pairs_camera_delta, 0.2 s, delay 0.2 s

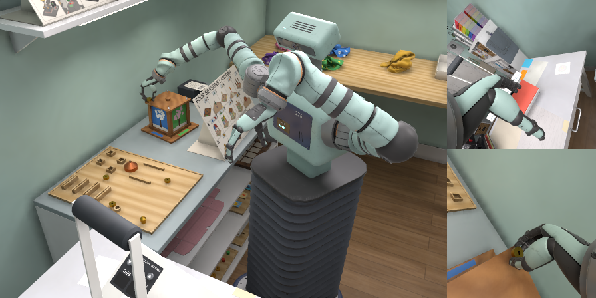R -342 -232 1916, 0 83 56, -98 -12 17, 20, tips 13 22 105, 20 55 106, 5 55 105. L 53 2 947, 0 83 55, 83 -30 46, 81, tips 13 10 103, 18 -89 104, 3 -90 105. Base. Camera 1036, 0 -83 -55

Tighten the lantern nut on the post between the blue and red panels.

R: position x=+0 y=+0 z=+0 rotation rx=-0.2 ry=+3.5 rz=+2.0 grip=-17 thumb thumb_x=+1 thumb_y=+13 thumb_z=-3 index index_x=-1 index_y=-4 index_z=-1 middle middle_x=+0 middle_y=-7 middle_z=-1 | L: position x=+0 y=+0 z=+0 | base forward=+0 left=+0 turn_left=+0.0
